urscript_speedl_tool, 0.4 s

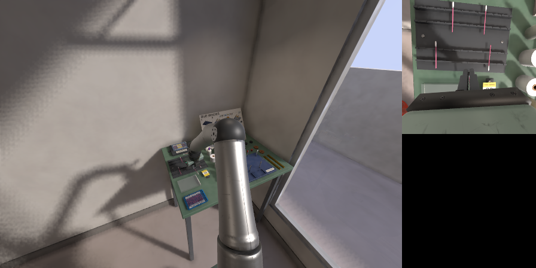R -51 667 653, -8 96 28, 85 -9 53, 3. Base. Camera 719, 0 53 85, 100 0 0

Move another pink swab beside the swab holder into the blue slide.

speedl(in_tool([-0.203, -0.059, -0.059, 0.07, 0.01, 0.20]), a=5)
rq_move(255)
set_base([0.000, 0.000, 0.000])
